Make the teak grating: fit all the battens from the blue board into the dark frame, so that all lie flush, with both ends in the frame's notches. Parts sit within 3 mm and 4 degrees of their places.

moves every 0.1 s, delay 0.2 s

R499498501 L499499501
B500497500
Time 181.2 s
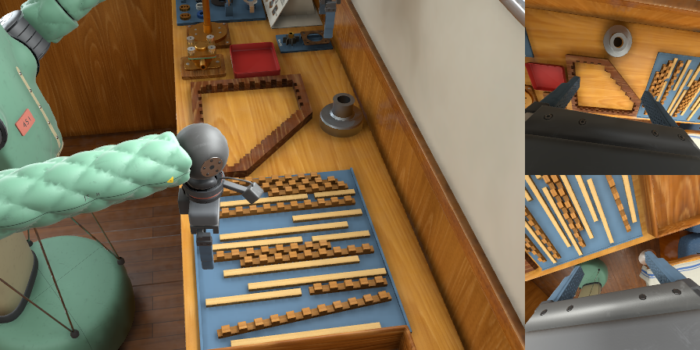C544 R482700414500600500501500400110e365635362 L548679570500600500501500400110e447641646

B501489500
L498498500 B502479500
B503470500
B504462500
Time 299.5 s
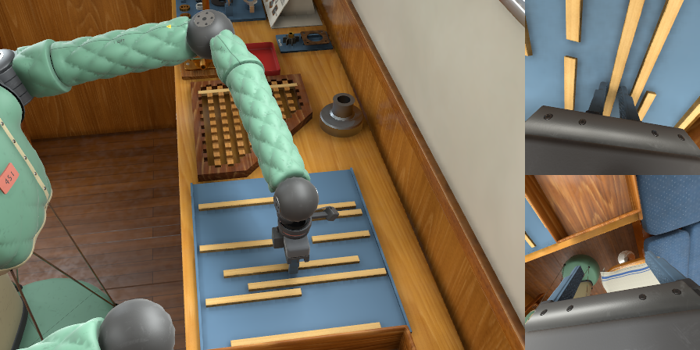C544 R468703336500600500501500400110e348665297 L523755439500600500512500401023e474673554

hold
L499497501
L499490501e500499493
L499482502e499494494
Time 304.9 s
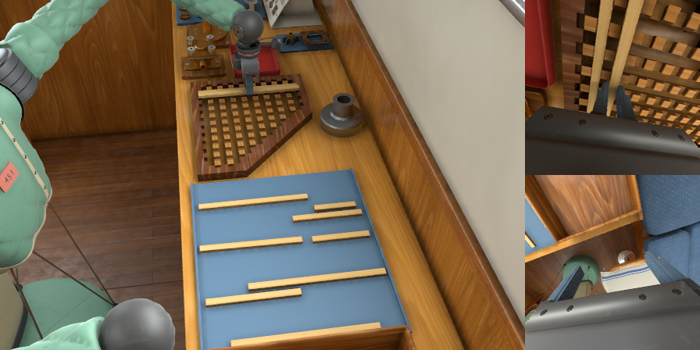C544 R468703336500600500501500400110e349665297 L499750597500600500512500401015e397683670

L498501501
L497501500
L496501500
L497500500499500501500
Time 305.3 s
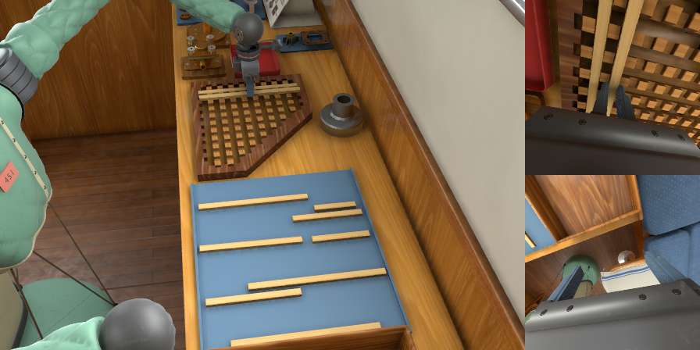C544 R468703336500600500501500400110e349665297 L499751597501600500512500401015e396684671

L500500501
L501500501500500501500
hold
L500500501
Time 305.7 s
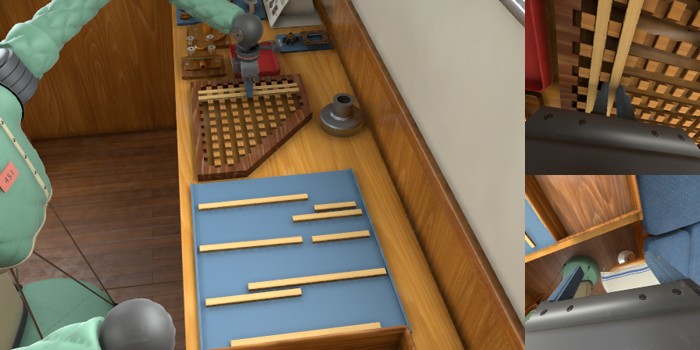C544 R468703336500600500501500400110e349665297 L499752597500600500512500401015e397684670

L499500501
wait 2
L499500500500500500510
L499500500500500500508
hold
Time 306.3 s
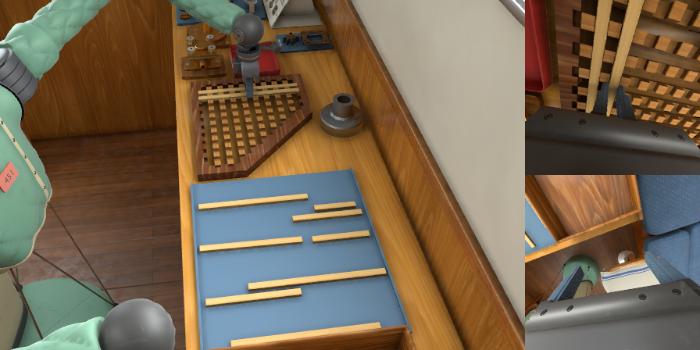C544 R468703336500600500501500400110e349665297 L499752597500600500512500401015e397684670

hold
L500496500
L500489498
L502483491
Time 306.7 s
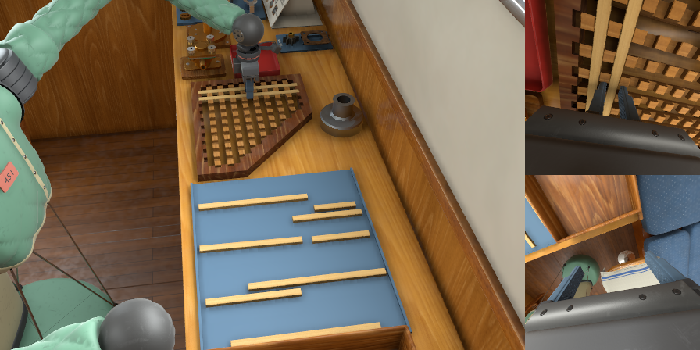C544 R468703336500600500501500400110e349665297 L499751596500600500512500401023e397684670

L504482479e517488491
L508486466e528485485
L511491456e536486480
L513494450e541487476
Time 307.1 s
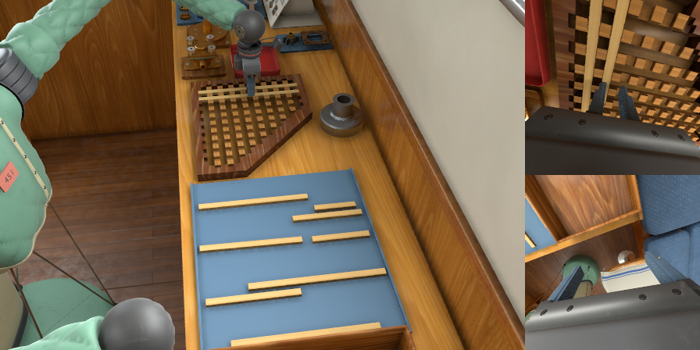C544 R468702336500600500501500400110e348665297 L501745588500600500512500401023e403679667

L513496449e542488473
L513497449e542489471
L512498450e540492471
L512499449e540493469
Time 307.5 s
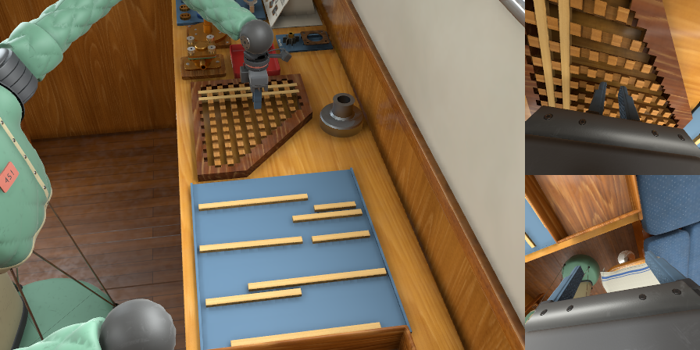C544 R468703336500600500501500400110e349665297 L506743568499600500512500401023e419673655

L512499449e540493466
L513499450e539494464
L513499449e538494462
L513498449e537495460
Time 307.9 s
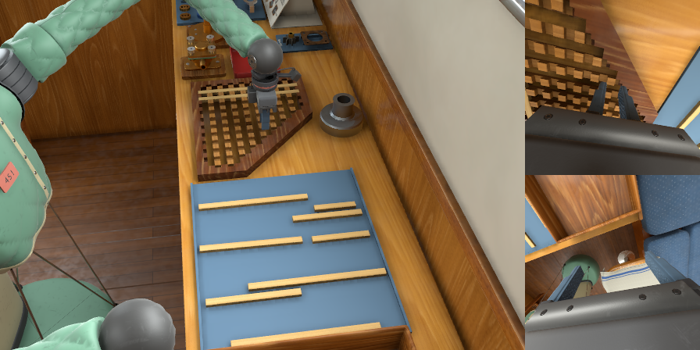C544 R468703336500600500501500400110e348665297 L511743542499600500512500401023e435669641

L512498450e535497459
L513498450e534499458
L513499450e532500457
L513499448e532500453
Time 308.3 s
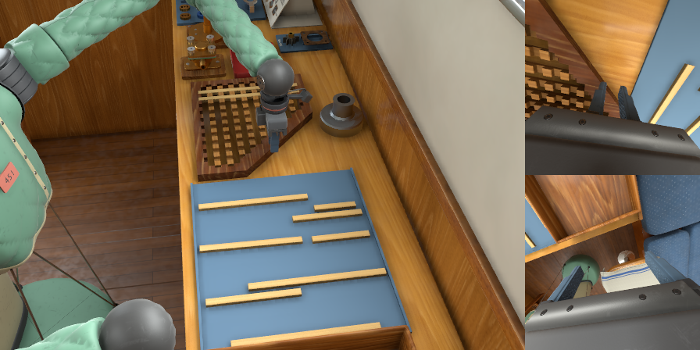C544 R468703336500600500501500400110e348665297 L516743521499600500512500401023e449667623

L512499450e529502454
R498498501 L512497449e528502451
L513498449e526504450
L513499449e524505449
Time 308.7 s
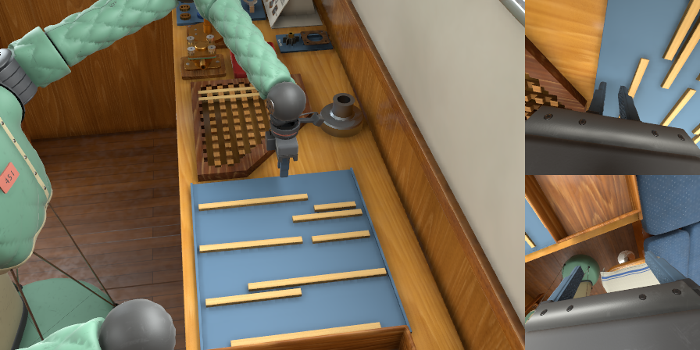C544 R468703336500600500501500400110e348665297 L522743495499600500512500401023e460666603

L513499450e522506449
L512498450e520506448
L512498450e518508447
L513498449e516509445
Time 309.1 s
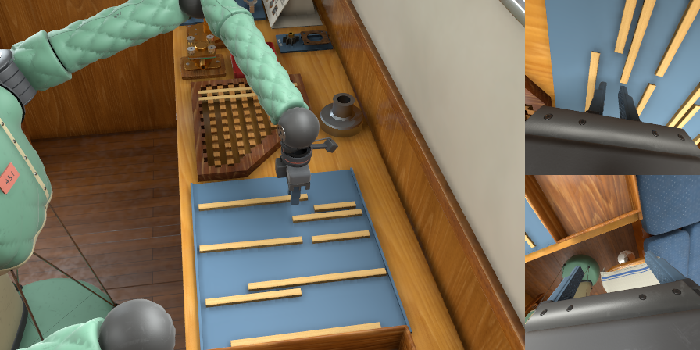C544 R468703336500600500501500400110e348665297 L527743475499600500512500401023e468666582

L513499450e515512443
L512500450e513514442
L512501451e510514442
L511501455e507514445
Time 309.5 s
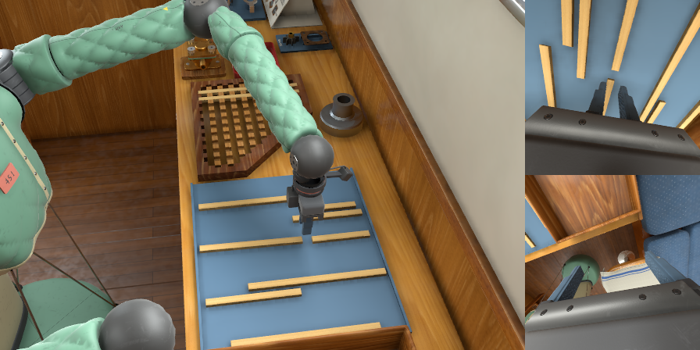C544 R468703336500600500501500400110e348665297 L532743451499600500512500401023e473669559

L509504462e505515451
L506507473
L503509486
L502508495
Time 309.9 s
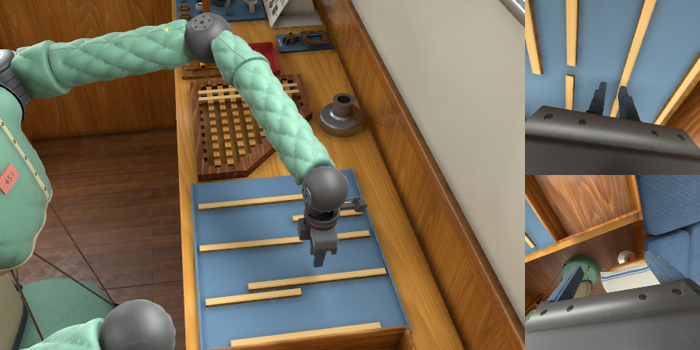C544 R468703336500600500501500400110e348664297 L536745432499600500512500401023e474673541

L500503499
hold
hold
hold
